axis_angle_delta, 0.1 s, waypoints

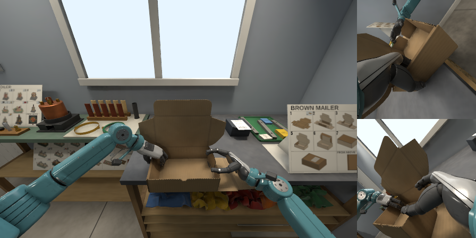R 555 -135 878, -2 100 -4, 99 2 12, 70, tips 23 7 125, 21 92 125, 8 91 125. L 596 102 823, 26 1 -97, -1 100 0, 27, tips 16 -29 125, 22 -71 126, 4 -70 126. Base. Head 0 29. Camera 214 0 1260, 88 0 -48, 0 -100 0

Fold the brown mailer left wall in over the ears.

right position: 0.1 0.1 -1.2; rotation: 0.02 0.97 -0.23 2.0; gripper: 7.4; thumb: -0.8 -0.3 -0.1; index: 0.0 -0.1 0.0; middle: -0.4 0.1 0.0
left position: 0.2 0.5 -0.3; rotation: -0.01 0.36 0.93 0.5; gripper: 0.0; thumb: 0.2 -2.7 -1.1; index: -0.1 2.3 -0.8; middle: 0.0 1.2 -0.5
base: 0.0 0.0 0.0
head: 0.1 0.7
